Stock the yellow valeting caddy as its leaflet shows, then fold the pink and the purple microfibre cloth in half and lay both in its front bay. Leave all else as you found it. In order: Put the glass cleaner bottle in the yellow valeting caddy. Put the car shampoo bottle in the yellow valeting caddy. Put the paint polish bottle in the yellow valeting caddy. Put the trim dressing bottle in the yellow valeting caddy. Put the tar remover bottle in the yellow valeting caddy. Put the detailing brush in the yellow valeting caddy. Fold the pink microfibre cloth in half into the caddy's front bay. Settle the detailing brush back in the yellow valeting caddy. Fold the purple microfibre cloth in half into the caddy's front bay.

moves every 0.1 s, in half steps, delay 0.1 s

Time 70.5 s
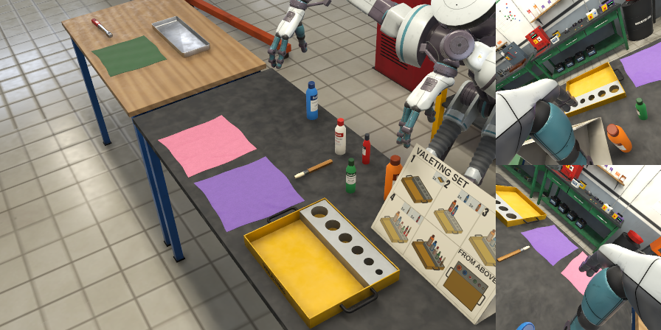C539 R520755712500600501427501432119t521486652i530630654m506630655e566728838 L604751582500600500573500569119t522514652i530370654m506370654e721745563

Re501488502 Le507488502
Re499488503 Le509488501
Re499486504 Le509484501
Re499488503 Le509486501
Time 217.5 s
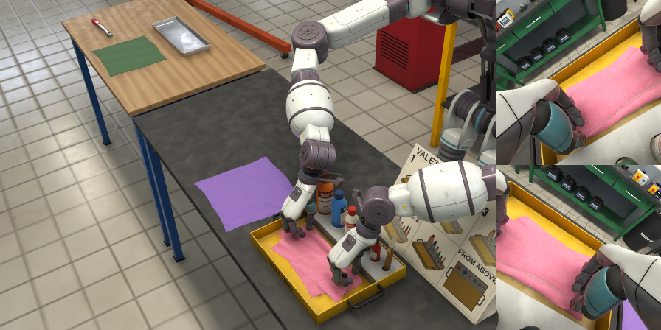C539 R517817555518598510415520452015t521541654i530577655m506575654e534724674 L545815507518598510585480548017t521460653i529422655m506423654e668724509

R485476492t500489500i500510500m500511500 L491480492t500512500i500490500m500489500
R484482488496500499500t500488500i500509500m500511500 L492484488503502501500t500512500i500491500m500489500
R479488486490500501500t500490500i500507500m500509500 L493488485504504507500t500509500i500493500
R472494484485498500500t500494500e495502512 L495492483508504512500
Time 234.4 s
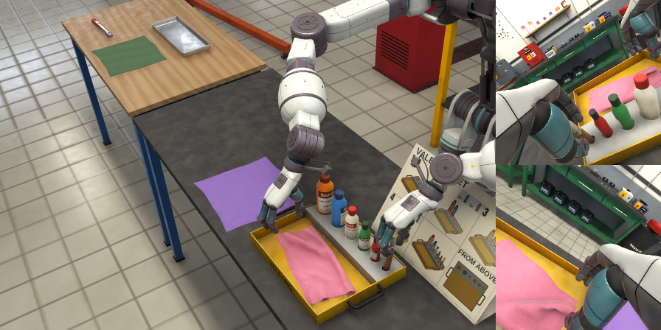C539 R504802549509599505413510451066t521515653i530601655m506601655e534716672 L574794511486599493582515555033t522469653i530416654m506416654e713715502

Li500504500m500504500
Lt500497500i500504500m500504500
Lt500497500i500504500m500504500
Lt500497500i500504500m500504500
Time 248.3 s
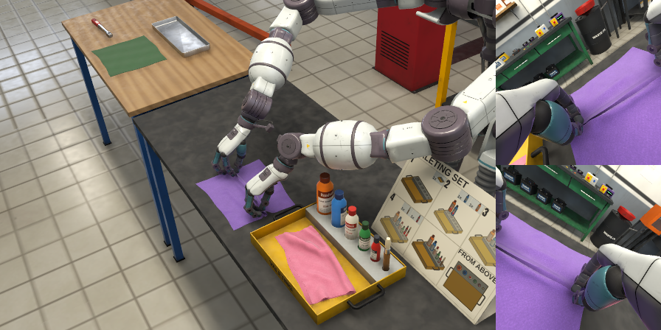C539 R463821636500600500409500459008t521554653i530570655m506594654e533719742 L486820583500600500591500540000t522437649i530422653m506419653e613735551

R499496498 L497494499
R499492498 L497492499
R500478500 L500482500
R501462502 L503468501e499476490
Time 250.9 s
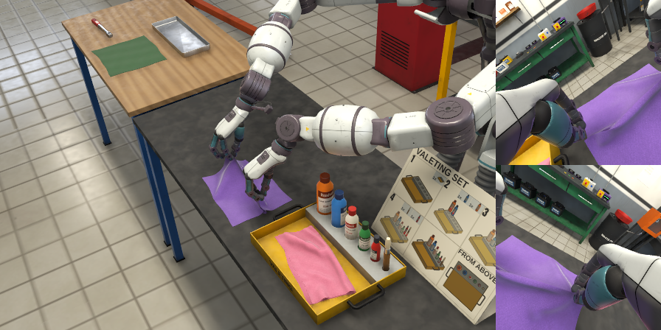C539 R463803636500600500409500459006t519556652i530570655m506594654e533711746 L486803583500600500591500540000t521448653i530433655m506434654e614725547

L501498502
R501500502
L500498500
hold
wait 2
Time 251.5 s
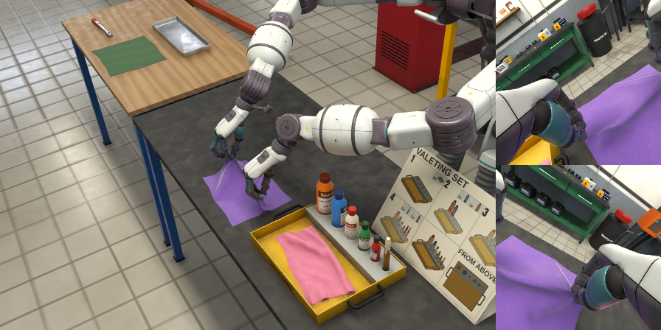C539 R463803636500600500409500459005t518556652i530570655m506594654e533711746 L486802583500600500591500540000t521448653i530433655m506434654e614725547

Li500503499
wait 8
Lt500498499
hold
hold
hold
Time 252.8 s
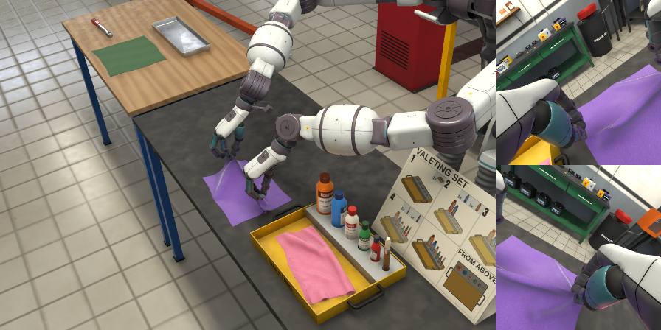C539 R463803636500600500409500459005t518556652i530570655m506594654e533711746 L486802583500600500591500540000t521448653i530433655m506434654e614725547

hold
hold
hold
hold
hold
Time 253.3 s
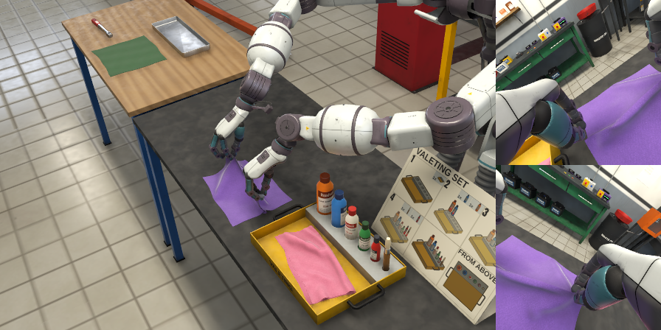C539 R463803636500600500409500459005t518556652i530570655m506594654e533711746 L486802583500600500591500540000t521448653i530433655m506434654e614725547

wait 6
Lt501497499
Lt501496499i500503499
hold
hold
Lt500497499
hold
hold
hold
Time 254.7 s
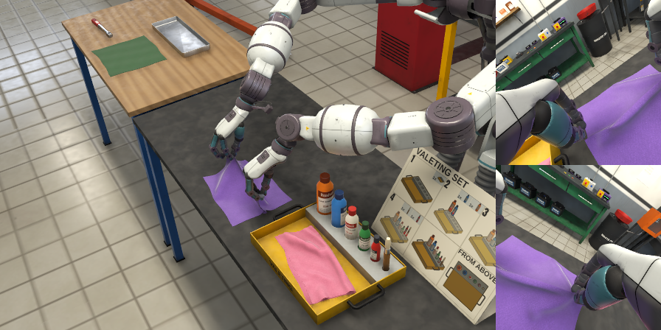C539 R463803636500600500409500459005t518557652i530570655m506594654e533711746 L486802583500600500591500540000t521448653i530433655m506434654e614725547

hold
hold
hold
hold
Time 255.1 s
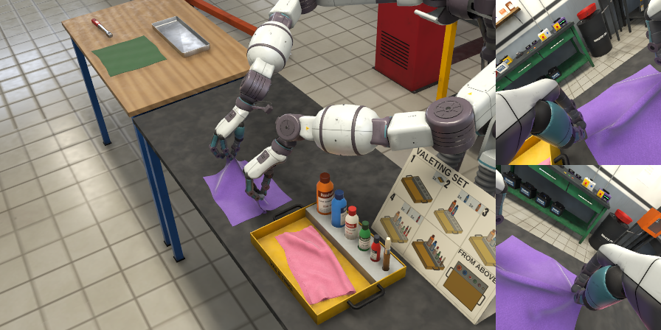C539 R463803636500600500409500459005t518557652i530570655m506594654e533711746 L486802583500600500591500540000t521448653i530433655m506434654e614725547

hold
hold
hold
hold
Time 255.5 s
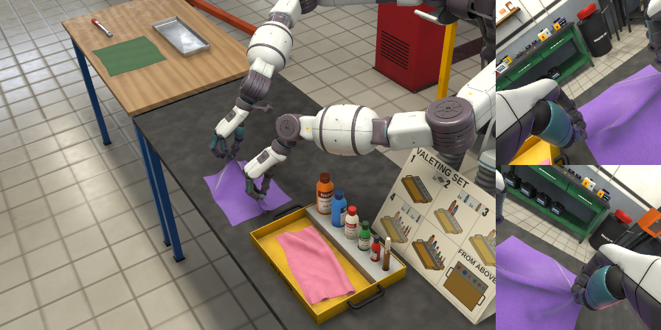C539 R463803636500600500409500459005t518557652i530570655m506594654e533711746 L486802583500600500591500540000t521448653i530433655m506434654e614725547

hold
hold
hold
Lt501498499
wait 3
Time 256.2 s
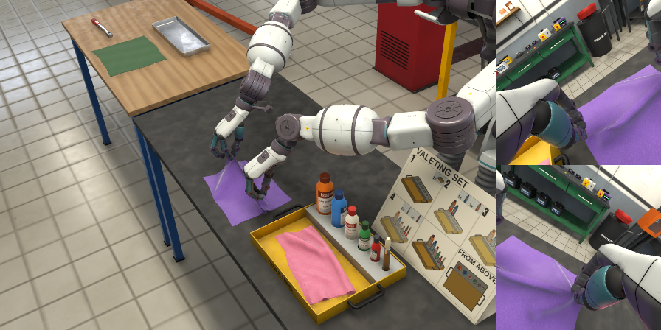C539 R463803636500600500409500459005t518557652i530570655m506594654e533711746 L486802583500600500591500540000t521448652i530434655m506434654e614725547

hold
hold
hold
hold
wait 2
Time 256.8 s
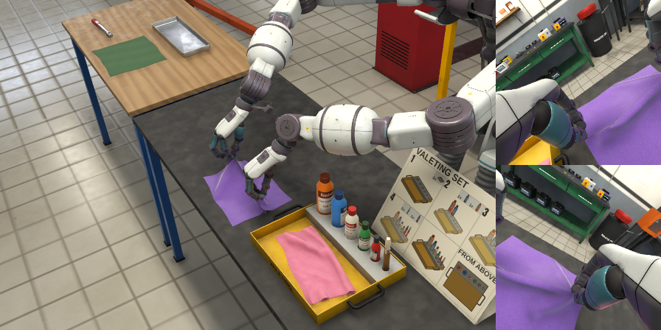C539 R463803636500600500409500459005t518557652i530570655m506594654e533711746 L486802583500600500591500540000t521448652i530434655m506434654e614725547

hold
hold
hold
hold
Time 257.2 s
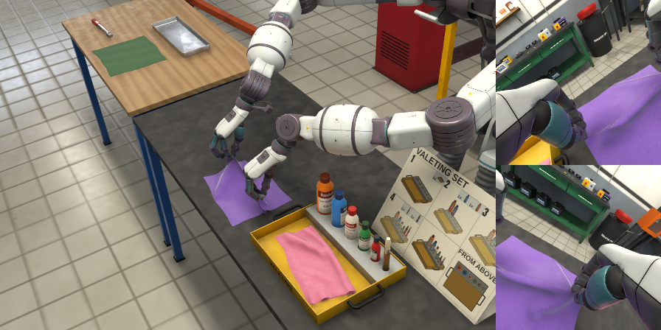C539 R463803636500600500409500459005t518557652i530570655m506594654e533711746 L486802583500600500591500540000t521448652i530434655m506434654e614725547

hold
hold
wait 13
Lt501496500
hold
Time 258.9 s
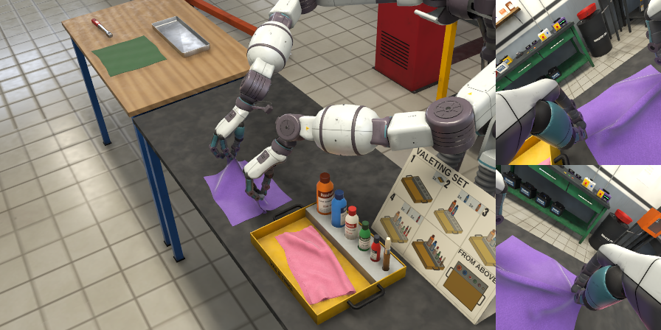C539 R463803636500600500409500459005t518557652i530570655m506594654e533711746 L486802583500600500591500540000t521448653i530434655m506434654e614725547

hold
Lt500497499
hold
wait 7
L494504500t500501500i500500499m500497501
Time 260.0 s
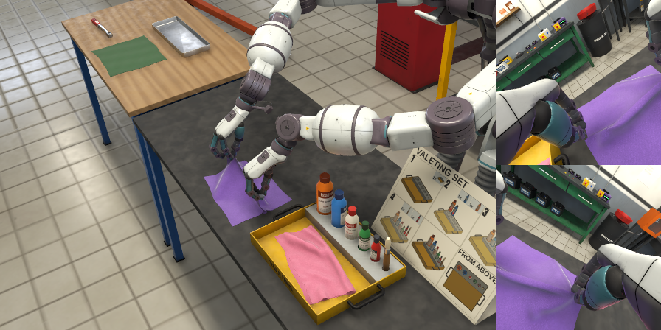C539 R463803636500600500409500459004t518557652i530570655m506594654e533711746 L485802583500600500591500540000t521448653i530433655m506434654e614725547

L485510499500498500500t500512500i500490500m500489501
L474516498t500521500i500482500m500486500
R500502500 L466518498t500523500i500480500m500482500
L461524498498498501500m500487500
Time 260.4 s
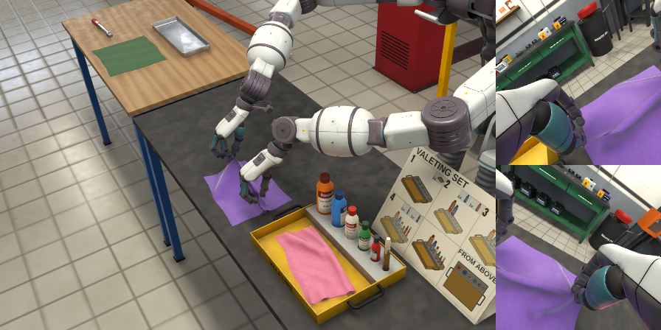C539 R463803636500600500409500459004t518557652i530570655m506594654e533711746 L479806582500600500591500541032t521468653i530415654m506417654e610727552

L458526499t500507500
L460524498
L465518496
L475514495
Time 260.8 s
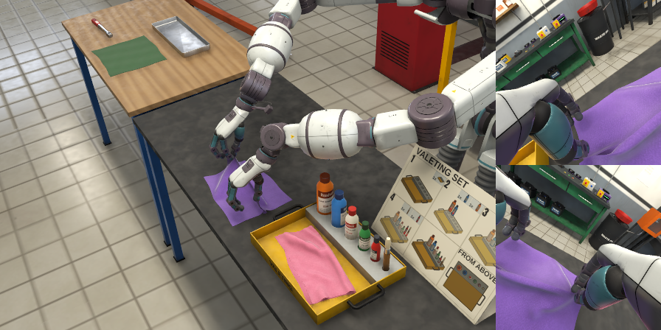C539 R463803636500600500409500459004t518557652i530570655m506594654e533711746 L472810582501600500591500542040t521473653i530412654m505412654e605730562

L482510497
L491506499
hold
hold
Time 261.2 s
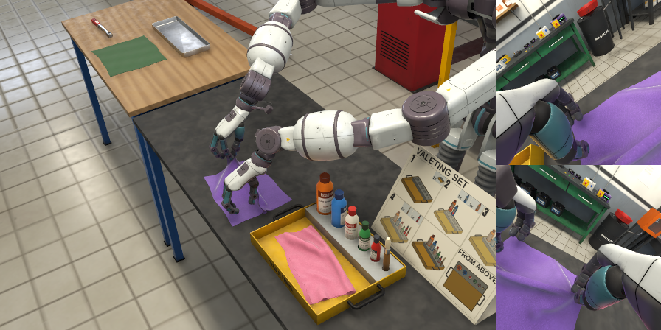C539 R463803636500600500409500459004t518557652i530570655m506594654e533711746 L470812581500600500591500542040t521473653i530412654m506412654e603731565

L500500500500498500500
hold
L500500500500500500500
hold
L500510500
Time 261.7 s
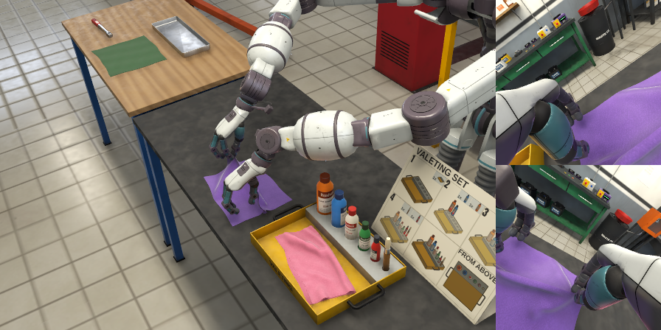C539 R463803636500600500409500459004t518557652i530570655m506594654e533711746 L470812581500600500591500543040t521473653i530412654m506412654e603731565

L500524500e497506509
L500530500
L500526500
L500522500
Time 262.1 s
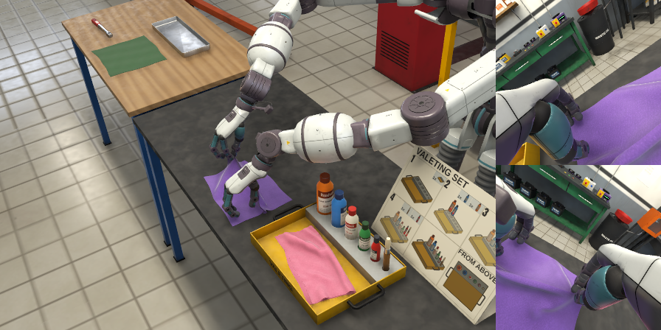C539 R463803636500600500409500459004t518557652i530570655m506594654e533711746 L470817581500600500591500543040t521473653i530412654m506412654e603733567

L500518500
L500510500
hold
Li499500500
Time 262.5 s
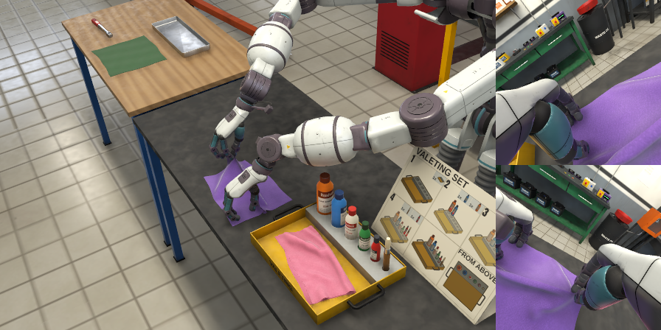C539 R463803636500600500409500459004t518557652i530569655m506594654e533711746 L470819581500600500591500542040t521472653i530412654m506412654e603735568

L500504500
Lt501500500m500499501
Li500500501
L495504497m501499501
L490504495
L483504493
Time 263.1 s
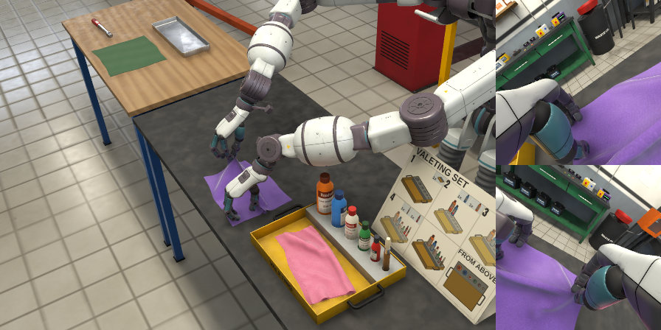C539 R463803636500600500409500459004t518557652i530569655m506594654e533711746 L469819581500600500591500542038t522473653i530415655m506413654e602735570

L480504490i500496501
L477504488m500497501
L478504490i500495500
L480504490i500494500m499497501
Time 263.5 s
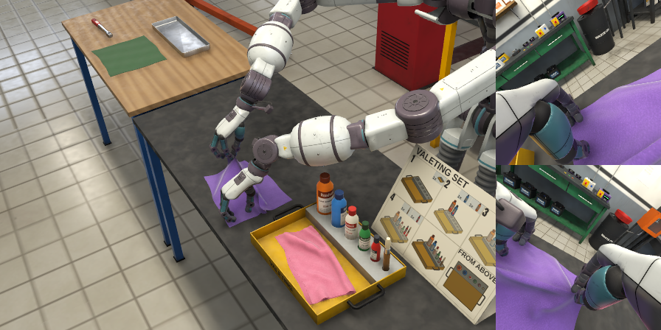C539 R463803636500600500409500459004t518557652i530570655m506594654e533711746 L465819579500600500591500542038t522472653i530415655m506413654e599735576

L485502492i500494500m499496501
L490498495i500495501
L497486497
L507468502
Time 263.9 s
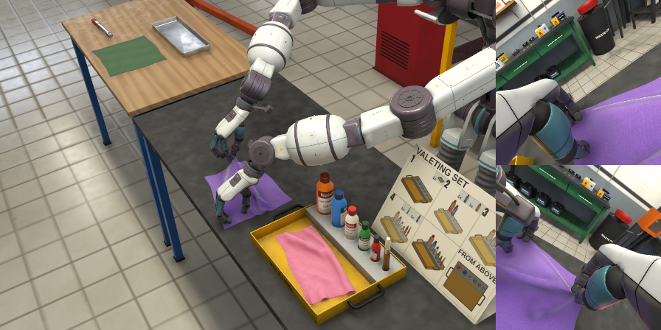C539 R463803636500600500409500459004t517557652i530569655m506594654e533711746 L463818578500600500591500542043t522472653i530409655m506410655e598735579

L517460507i500501500m500501500e513474448
L528468510i500503499e517476446
L539480517m500502499e524484442
L554484525
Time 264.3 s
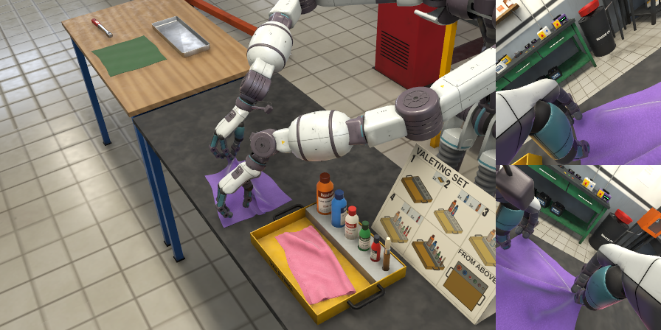C539 R463803636500600500409500459004t517557652i530569655m506594654e533711746 L467812580499600499590501543042t522472653i530410655m506411655e602730567

L564490530
L558490525
L542492518
L519498508
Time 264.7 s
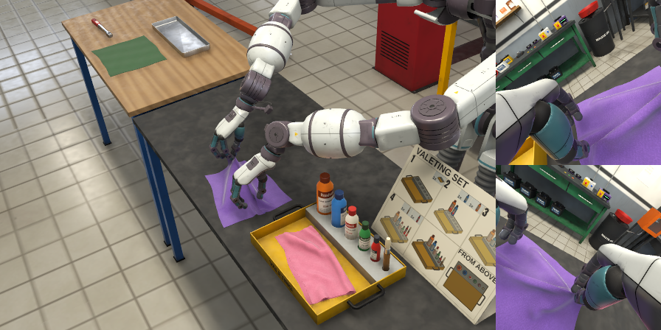C539 R463803636500600500409500459004t517557652i530569655m506594654e533711746 L480809586499600499590501543041t522472653i529411654m506412654e609729555

hold
L498500501
hold
hold
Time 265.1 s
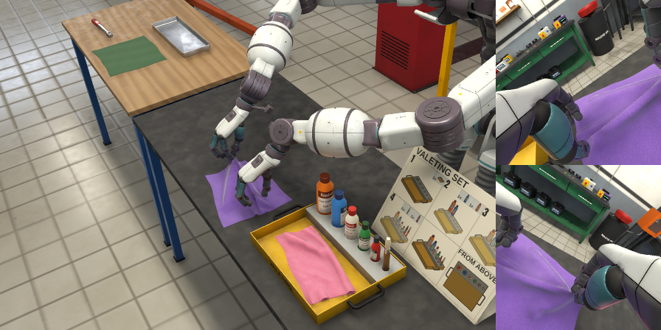C539 R463803636500600500409500459004t517557652i530569655m506594654e533711746 L480809586500600500591500543041t522472653i530411654m506412654e609729554

hold
hold
hold
hold
